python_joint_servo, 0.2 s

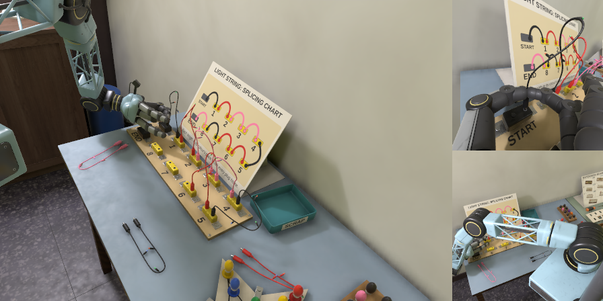R joints -23 90 11 68 -95 89 -123, 811 123 78, 47 -87 -17, -85 -49 17, 0, tips 0 -12 159, 30 109 169, 0 7 161, -30 108 169. Torso joints 707. Base. Camera -15 -559 751, 70 36 -61, 52 -85 9
arm.servo_j([-0.409, 1.565, 0.192, 1.187, -1.656, 1.559, -2.150])
arm.gripper.move(0.000)
arm.move_thumb(0.000, -0.012, 0.159)
arm.move_index(0.030, 0.109, 0.169)
arm.move_middle(0.000, 0.007, 0.161)
arm.move_ring(-0.030, 0.108, 0.169)
torso.move(0.707)
base.move(0.000, 0.000, 0.000)

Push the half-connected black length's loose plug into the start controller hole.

arm.servo_j([-0.407, 1.569, 0.190, 1.185, -1.658, 1.556, -2.147])
arm.move_thumb(0.000, -0.007, 0.156)
arm.move_index(0.030, 0.111, 0.167)
arm.move_middle(0.000, 0.000, 0.157)
arm.move_ring(-0.030, 0.111, 0.167)
